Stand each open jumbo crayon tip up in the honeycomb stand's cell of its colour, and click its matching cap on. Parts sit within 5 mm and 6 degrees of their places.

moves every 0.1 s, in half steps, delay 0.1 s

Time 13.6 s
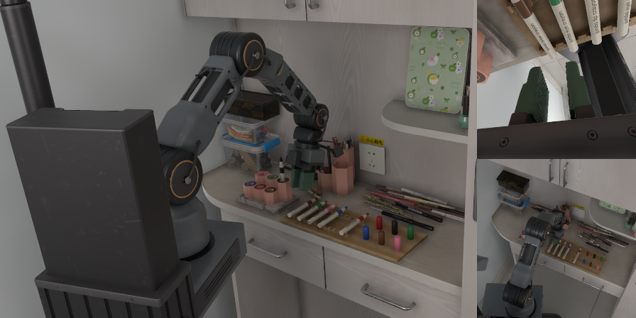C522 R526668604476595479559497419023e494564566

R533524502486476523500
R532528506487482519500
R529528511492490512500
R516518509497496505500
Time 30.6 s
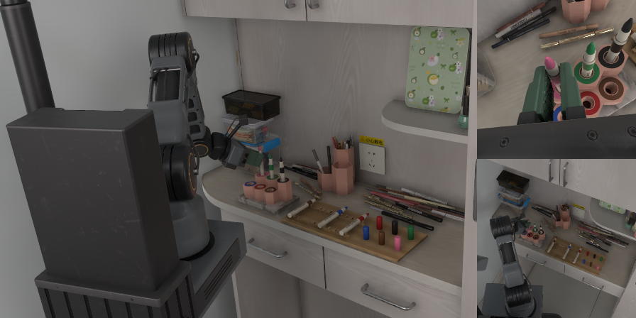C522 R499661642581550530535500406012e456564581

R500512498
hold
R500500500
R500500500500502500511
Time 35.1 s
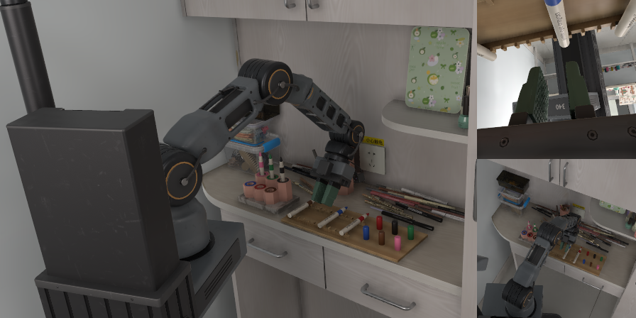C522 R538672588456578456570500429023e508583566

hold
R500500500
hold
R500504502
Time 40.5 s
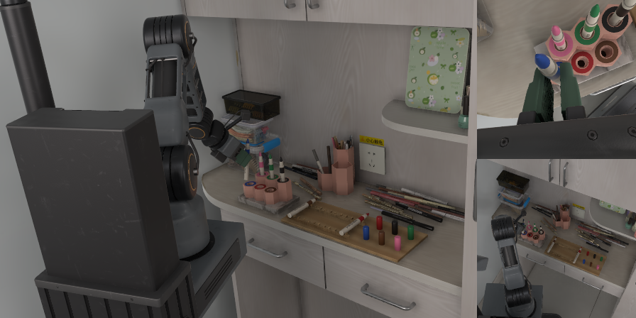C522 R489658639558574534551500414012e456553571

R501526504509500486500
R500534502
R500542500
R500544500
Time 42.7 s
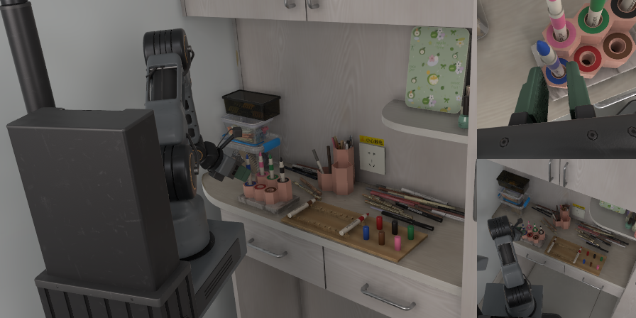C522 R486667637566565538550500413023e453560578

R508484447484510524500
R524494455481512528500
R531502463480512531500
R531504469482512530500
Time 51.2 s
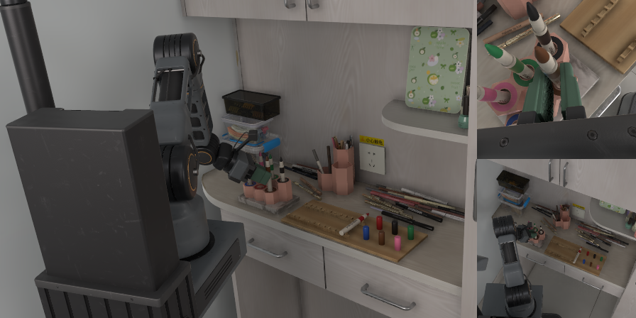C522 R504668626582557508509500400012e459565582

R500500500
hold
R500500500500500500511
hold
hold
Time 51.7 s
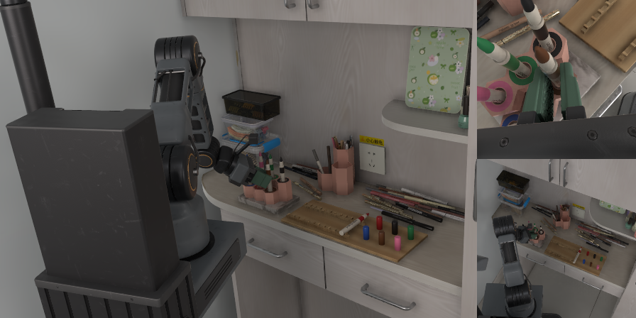C522 R504669626581558508509500400012e459566583

hold
hold
hold
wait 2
R479486496
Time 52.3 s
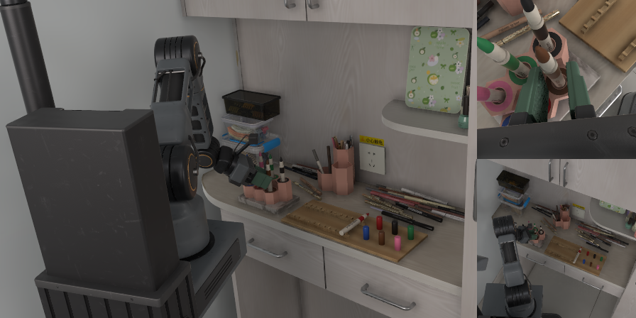C522 R504669626581558508509500400023e459566583

R462474491498500502500
R464470474497498507500
R487478456494498511500
R515492442488496521500
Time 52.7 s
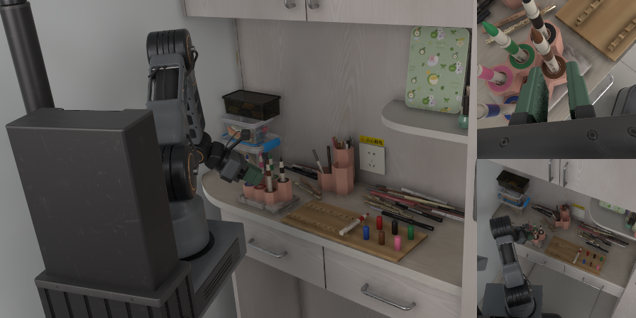C522 R498665622580560508511499401023e456561579

R535504440483494530500
R540510447480492534500
R536510454480492534500
R531508459482492534500
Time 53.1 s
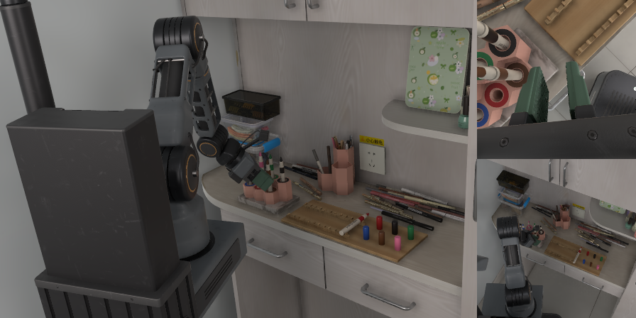C522 R504665611565576503516490402023e462554571

R529508460482492534500
R529508460480492534500
R529508462480492533500
R529508462482492532500
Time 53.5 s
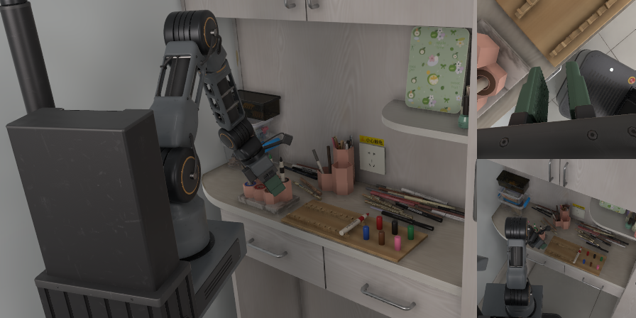C522 R511667602545589495525482405023e471550565

R527508462482490534500
R527506460480490534500
R527506460480492534500
R529506460480492534500
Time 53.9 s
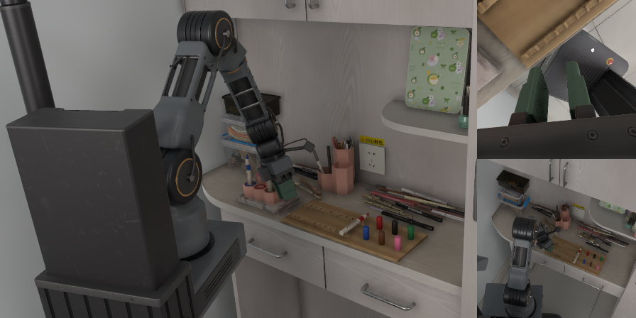C522 R517669594523596485536477410023e479551561

R529506460480490534500
R528506458480490534500
R529504460480492534500
R529504460480492533500
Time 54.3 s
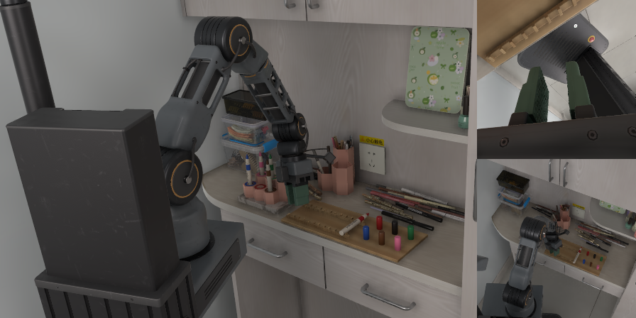C522 R523670586500596472547475415023e488554560

R529504460482492532500
R531504461482492534500
R533504463480492534500
R538506464480490534500
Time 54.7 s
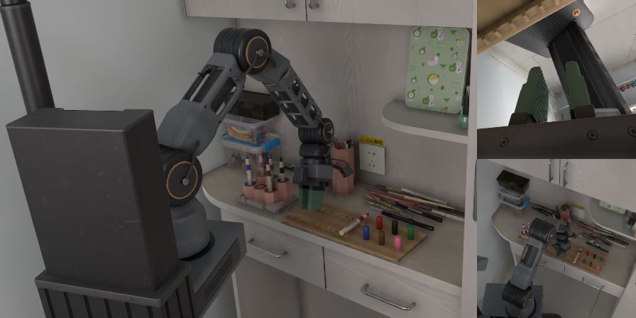C522 R529670577479589459558477422023e497561560

R544506467480490533500
R561512478482492532500
R574516492483494530500
R569518509488494521500
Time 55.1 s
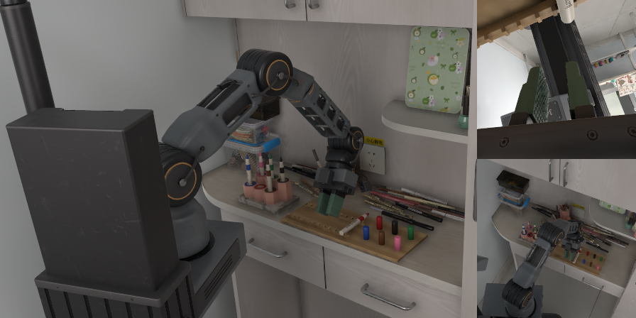C522 R540672572462576446568483428023e508575561

R551516520494496509500
R526508517
R510504508
R502500502
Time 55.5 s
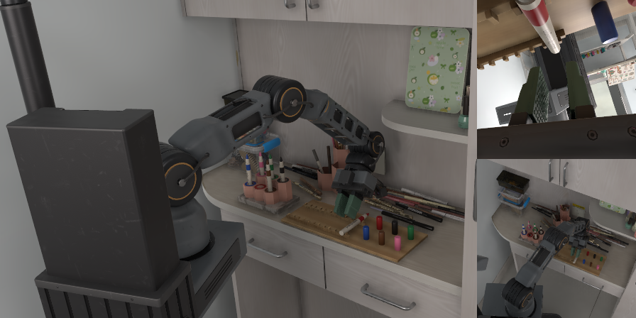C522 R549675575458570442570485431023e514591563

hold
R502500502
R510506510
R520512518
R527522523
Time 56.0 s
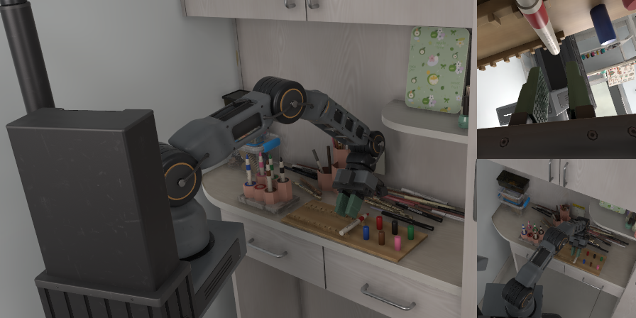C522 R550675575459571442570484431023e514593563

R526530519
R518532511
R509528502
R502516500
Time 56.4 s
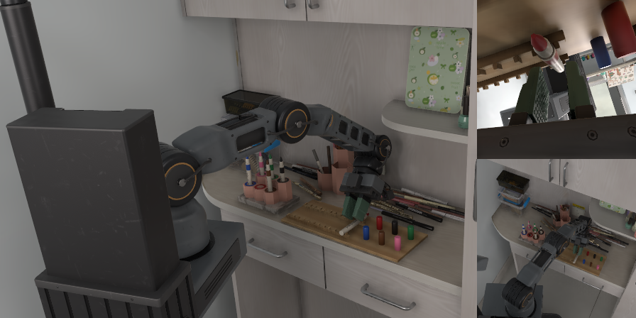C522 R555681579459570442570484431023e516605564

hold
hold
R500500500500500500477
hold
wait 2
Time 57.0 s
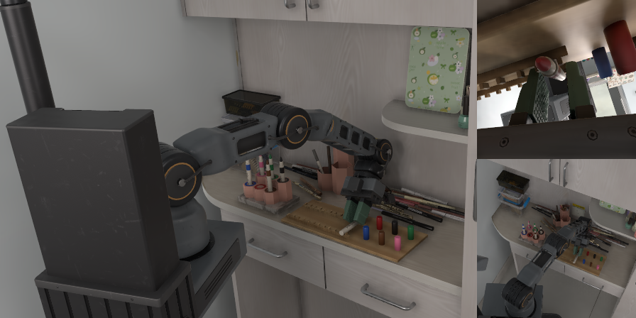C522 R555683579459570442570484431023e516608564

hold
hold
hold
hold
R492484502
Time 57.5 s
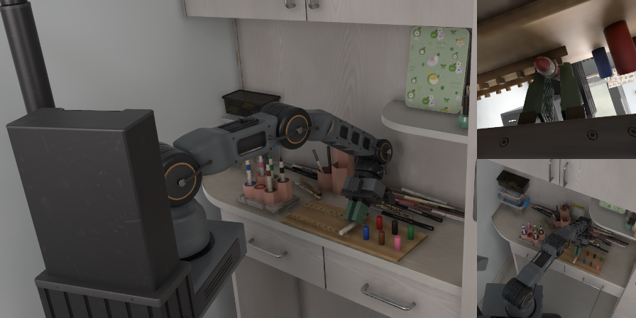C522 R555683579459570442570484431012e516608564

R481468506
R457462519505502495500
R432470530512502487500
R424474538518502480500
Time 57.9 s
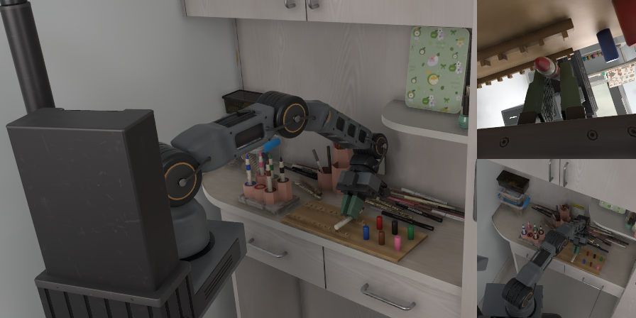C522 R551678581459572443570484430012e514598565

R426476539524504475500
R436480539528506474500
R442482538529506474500
R447484539529506474500
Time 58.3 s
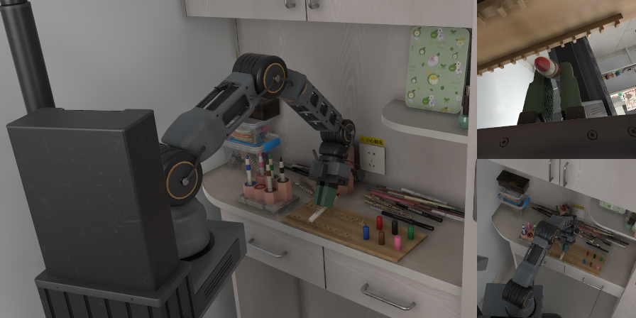C522 R536673589472586457565484426012e504576566

R449482541527504472500
R449482541527504472500
R449482543527504472500
R449482543527504472500
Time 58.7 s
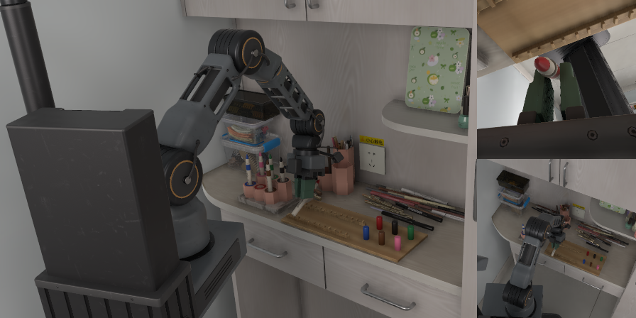C522 R525670597489596476560487421012e492561564

R449482543527504472500
R449482543528504474500
R449482543528506474500
R449482543527506472500
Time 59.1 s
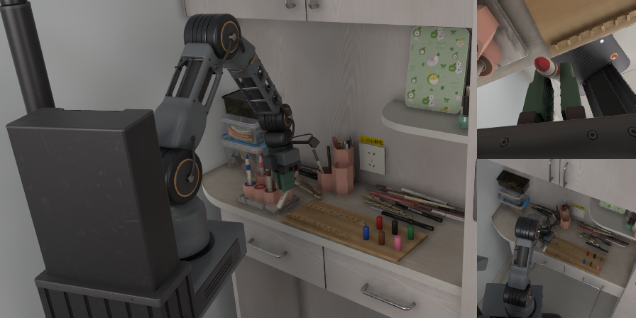C522 R514666606508600496555492417012e481552562

R447480543527504472500
R442478546524502477500
R438476547519504482500
R441480542512504489500
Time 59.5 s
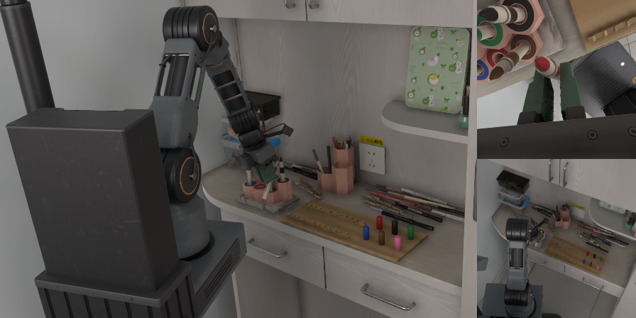C522 R503662615527595514552498415012e470547561

R452482534507502495500
R473490520504500497500
hold
hold
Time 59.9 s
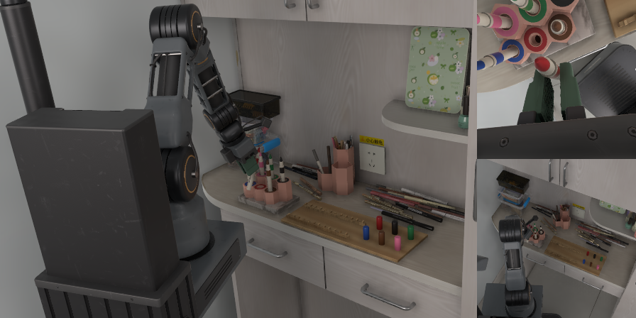C522 R493658622532593519551500414012e463546561

hold
hold
R505496513505500493500
R507492527507500486500
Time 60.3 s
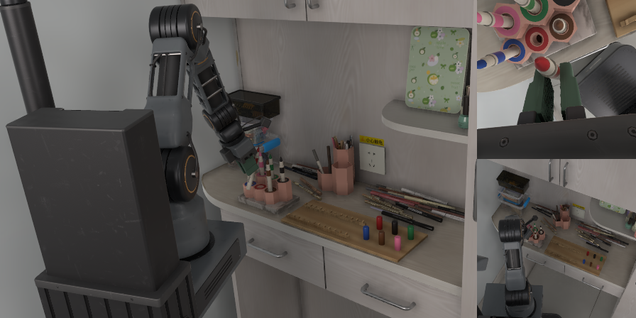C522 R493658622532593519551500414012e463546561

R511490533512500477500
R512492530515500473500
R512500528518500470500
R509510527518500468500
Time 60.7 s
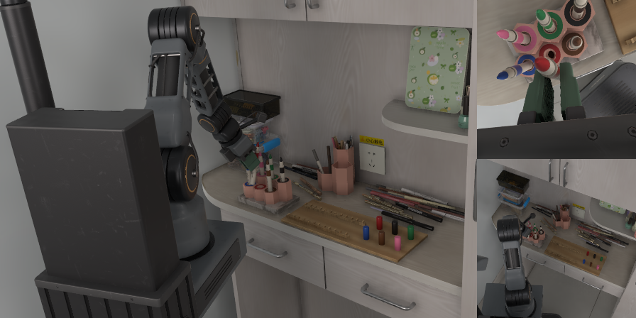C522 R495657628545585526551500414012e462547564

R506520521517500472500
R502526512513500481500
R501532504508500490500
R500536502
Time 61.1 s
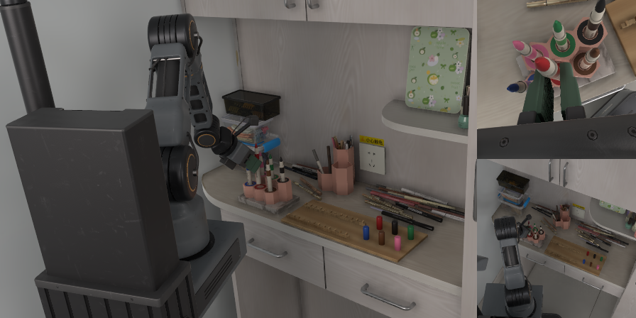C522 R496660632560572535550500414012e460553571

R500540500
R500542500
R500528500
hold
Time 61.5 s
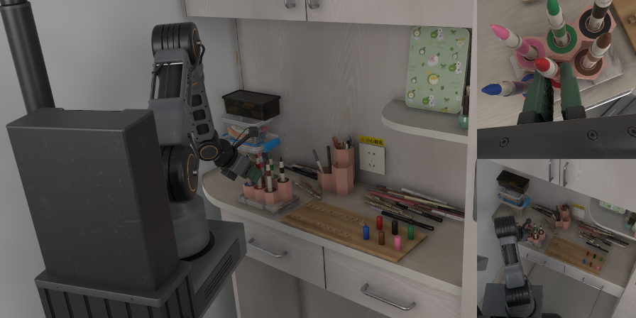C522 R496670632561571536550500414012e460559577

hold
hold
R500500500498500500511
hold
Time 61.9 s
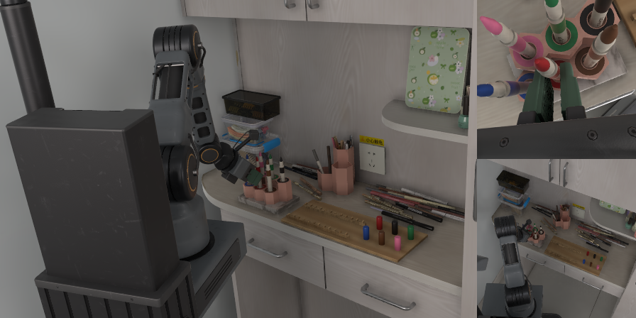C522 R496670632561571536550500414012e460559577

R500500500500500500500
hold
hold
hold
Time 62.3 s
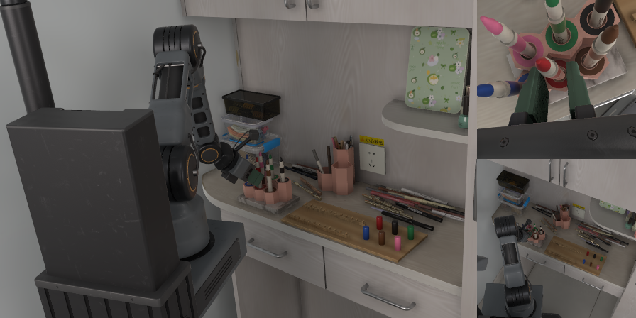C522 R496670632561571536550500414023e460559577

R487494494500500500503
R467486490
R442484495500502500500
R421488503500504500500
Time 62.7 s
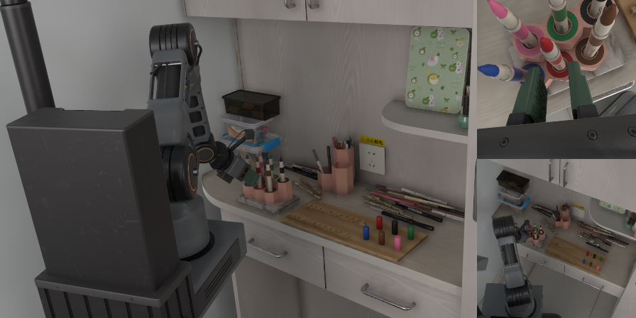C522 R492668631561571536550500414026e459558576

R403492507498510502500
R396490508496516503500
R391490507497522505500
R393492505495524507500
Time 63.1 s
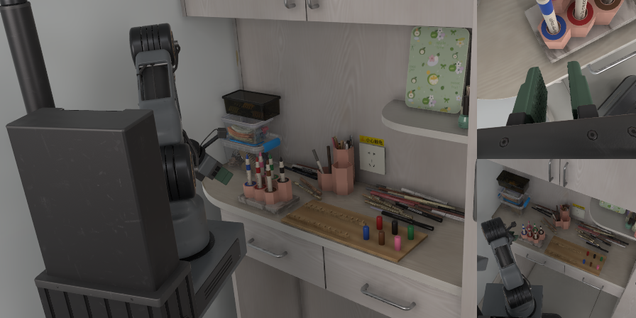C522 R471666632563572529543500410026e447557575

R410492499496524509500
R439492492498524509500
R484492481497522507500
R528494474497522507500
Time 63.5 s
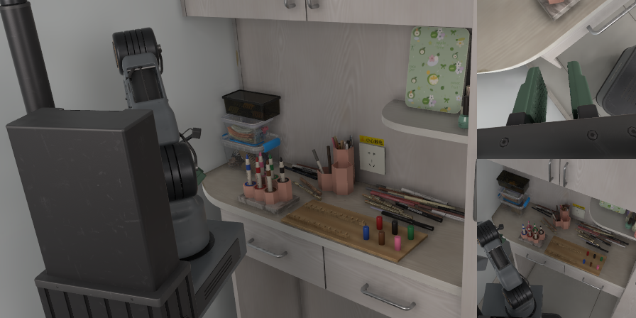C522 R455664631563576517527499404026e437558575

R564496465498526511500
R586498461498532513500
R597498456496532513500
R601498455497530515500
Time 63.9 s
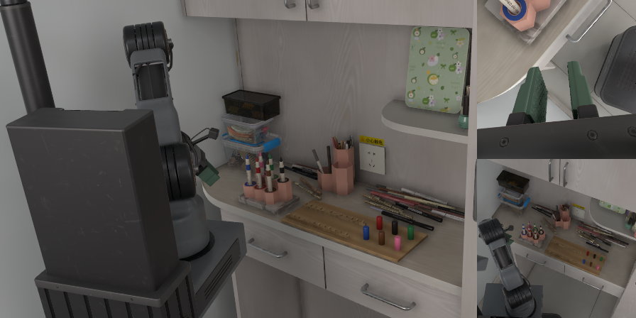C522 R469664624559581503507499400026e444555573

R601498454499524515500
R601498455501520514500
R600498458501512514500
R602498457501506514500
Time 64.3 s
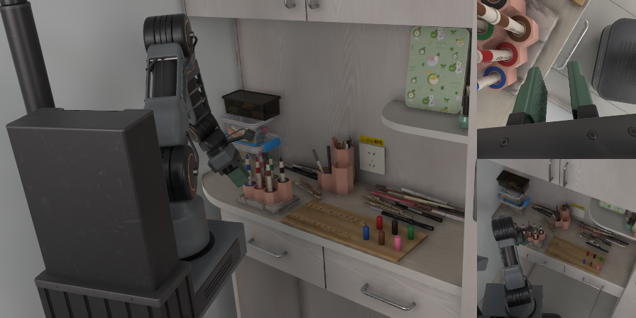C522 R490663615549587494490498400026e457552570

R600498458503498514500
R600498458503492514500
R600496460501486514500
R600496460501480514500
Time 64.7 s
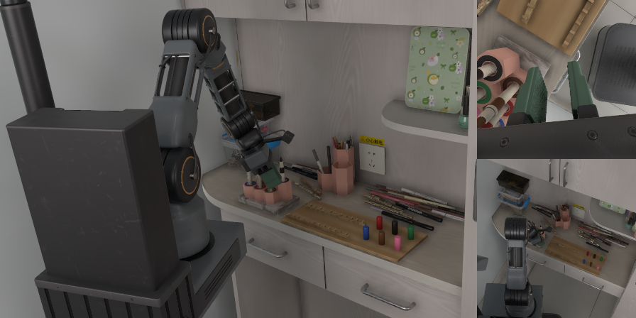C522 R511663606540592496493499400026e470549564

R597498463500474512500
R591498466500470510500
R580498470498468511500
R572498471498468511500
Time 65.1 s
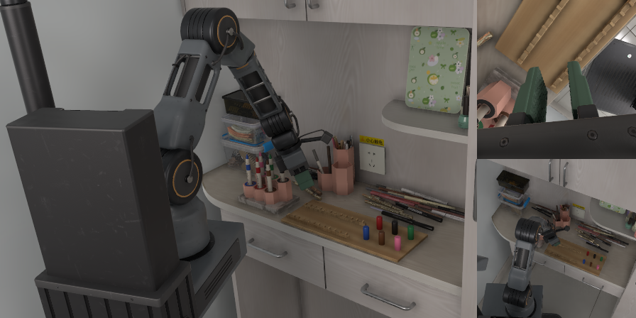C522 R531662599532595503512499401026e481549557

R566498473498468509500
R564498475498466509500
R566498475498464509500
R572498471498464509500
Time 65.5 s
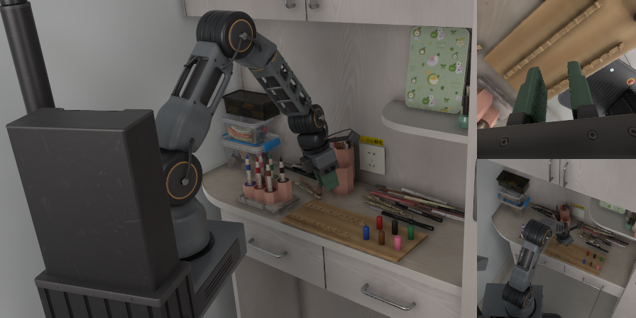C522 R545662593524597508535499406026e490551552

R577500464496462509500
R582506459496462509500
R586518452495464507500
R585530444495468505500
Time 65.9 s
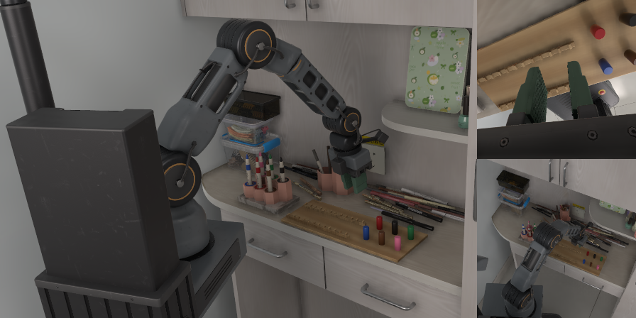C522 R562663585515598511558500418026e499555548

R578544440496476503500
R565552438498482502500
R547552448
R531542459498496500500
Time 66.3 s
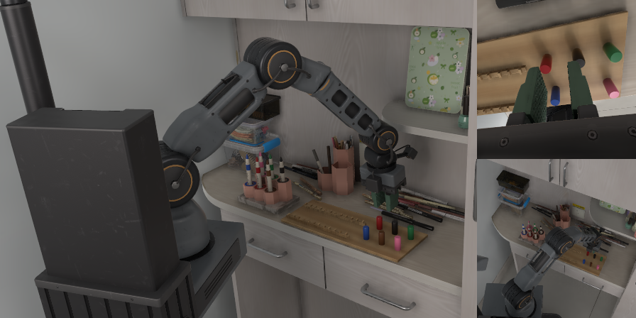C522 R577672573510599511570500429026e512566544

R514524479
hold
hold
hold
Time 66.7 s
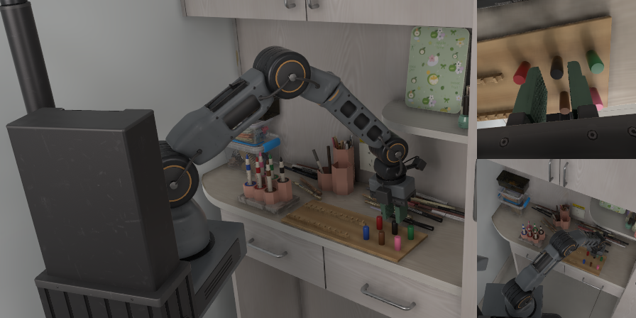C522 R580676569510599510571500430026e516571542

R500520500
R500540500
R500548500
R500540500
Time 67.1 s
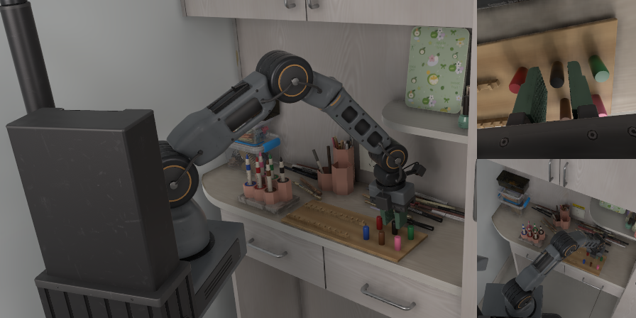C522 R580682569510599510571500430026e517573542

R500522500
R500508500
hold
R500500500500500500474
hold
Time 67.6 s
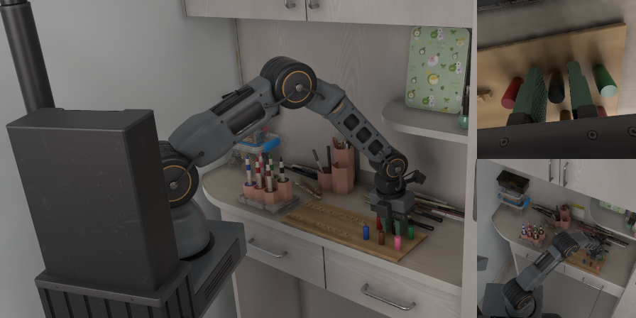C522 R580686569510599510571499430026e519577543

hold
hold
hold
hold
hold
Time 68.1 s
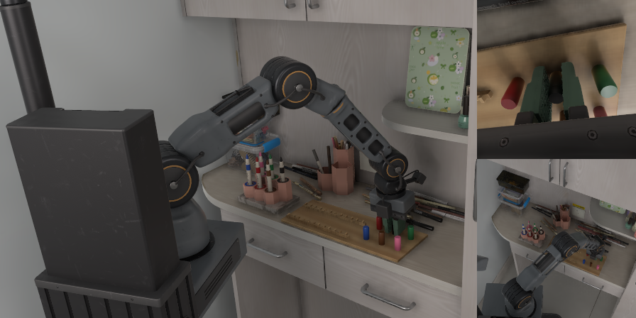C522 R580686569510599510571499430015e519577543

hold
R500476500
R496450503
R485428515
R467424531
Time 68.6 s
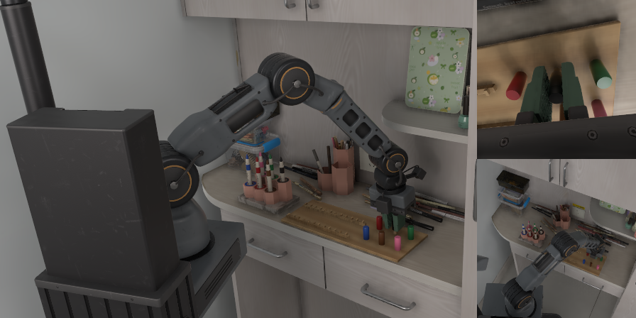C522 R580681569511599510571499429015e517573542

R449430549
R434444560
R428456567
R424464570
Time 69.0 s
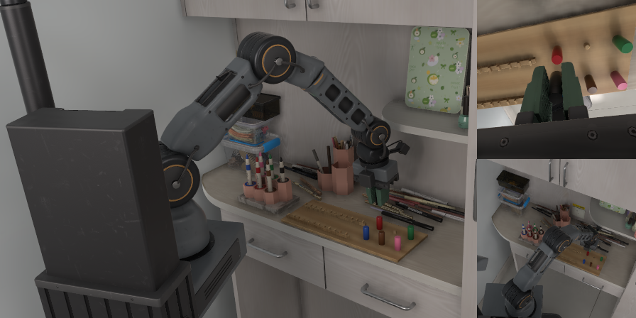C522 R570667578511599510571499429015e508562545

R423466572
R423466572
R423466572
R423466572
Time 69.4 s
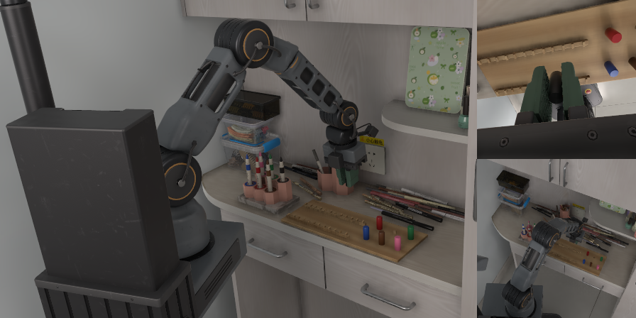C522 R554659593511599510571499429015e497555551

R425466572
R424466570
R422470570
R423472572
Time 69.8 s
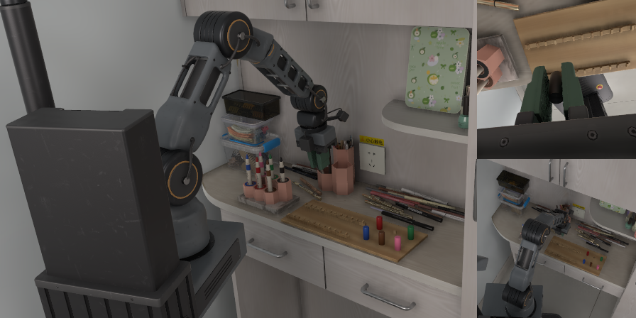C522 R536651610511599510571500429015e485550556

R423480574
R425488572
R436498560
R454504544
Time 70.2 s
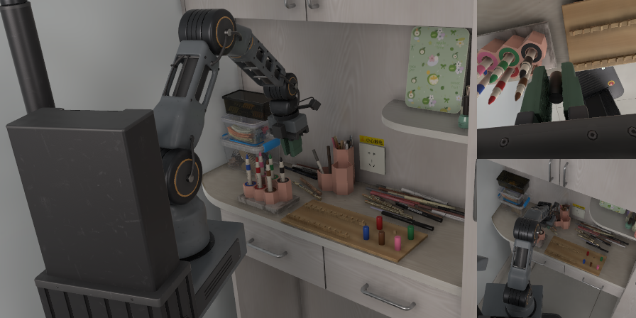C522 R521648623510599510571500429015e479550560

R476504523
R491504508
hold
hold
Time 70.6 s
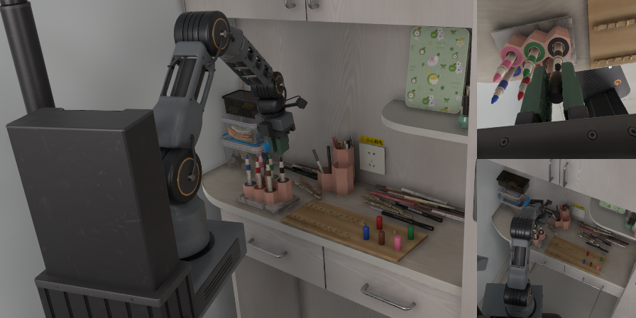C522 R515648629510599510571500430015e477551563

hold
hold
R500514498
R500530498
R500538500
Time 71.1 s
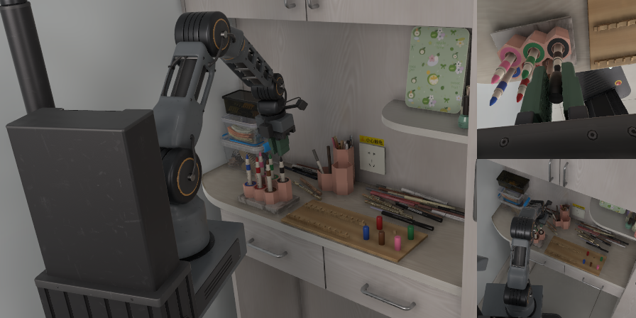C522 R515651629510599510571500430015e477552564

R500538500
R500536500
R500532500
R500520500
